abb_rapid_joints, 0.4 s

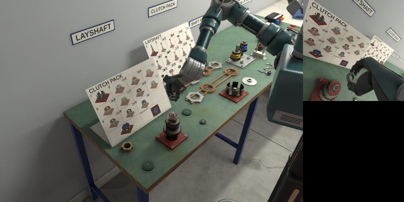R joints 112 15 -120 115 -106 86 -43, 482 -10 232, 0 0 -100, 79 -61 0, 25, tips 15 27 124, 24 69 125, 6 67 125, -10 42 56, -22 42 51. Torso joints 827. Base. Camera 161 845 930, 35 -70 -62, -90 -44 -1
MoveAbsJ [112.2,14.9,-120.0,114.6,-106.4,86.1,-42.8], vmax, fine, tool0;
g_MoveTo 25.2;
Set_thumb [15.4,27.4,123.8];
Set_index [23.7,68.6,125.4];
Set_middle [6.4,66.8,125.0];
Set_ring [-10.0,42.0,56.2];
Set_little [-21.9,41.6,50.9];
Set_torso [827.0];
Set_base [0.0,0.0,0.0];

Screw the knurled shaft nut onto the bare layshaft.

MoveAbsJ [110.9,23.5,-116.2,122.7,-120.3,75.1,-68.9], vmax, fine, tool0;
g_MoveTo 10.2;
Set_thumb [17.4,39.4,120.8];
Set_index [22.7,61.7,123.1];
Set_middle [6.3,61.4,123.4];
Set_ring [-10.0,43.0,55.2];
Set_little [-21.5,41.6,50.8];
Set_base [0.1,0.0,0.0];
